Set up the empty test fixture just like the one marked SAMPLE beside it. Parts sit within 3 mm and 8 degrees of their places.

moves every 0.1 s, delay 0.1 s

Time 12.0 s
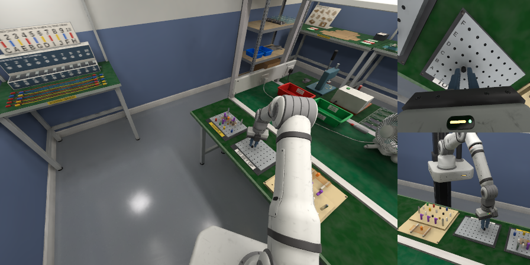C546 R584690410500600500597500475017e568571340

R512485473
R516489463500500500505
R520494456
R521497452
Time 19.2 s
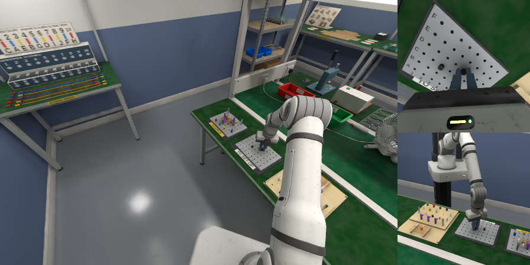C546 R596694403500600500597500476012e575572339

hold
hold
R500500500500500500510
R500500500500500500505
hold
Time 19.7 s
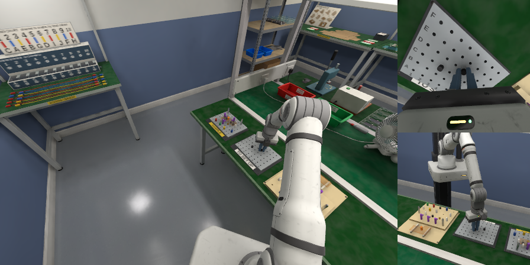C546 R596695403500600500597500476014e575573339

hold
hold
hold
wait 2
R500496499
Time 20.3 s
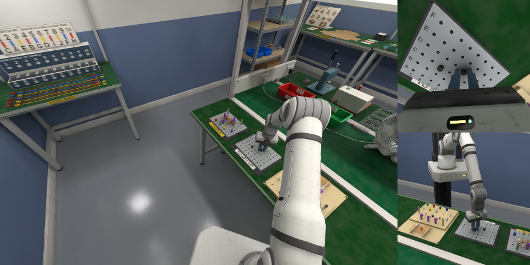C546 R596695403500600500597500476017e575573339

R500493499
R500488500
R501486499
R504484493500499500500
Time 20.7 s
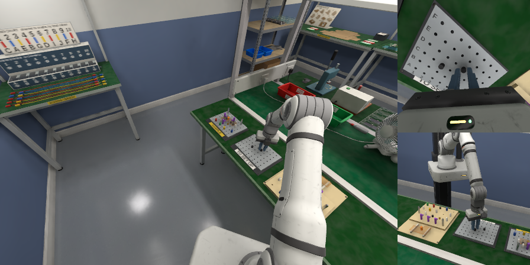C546 R596691403500600500597500476017e575570337

R508485484500498500500
R515488472500498500500
R521493461500497500505
R525497453500496501500
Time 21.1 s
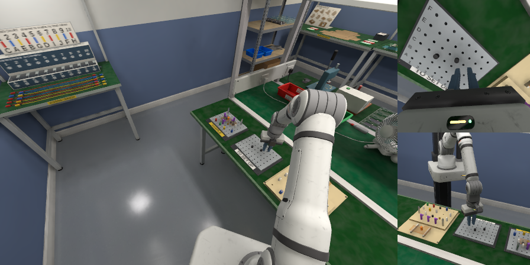C546 R602686393500600500598500479017e578562331

R526499451500496501500
R527499450500496500500
R527500450500496500500
R527500449499496500500
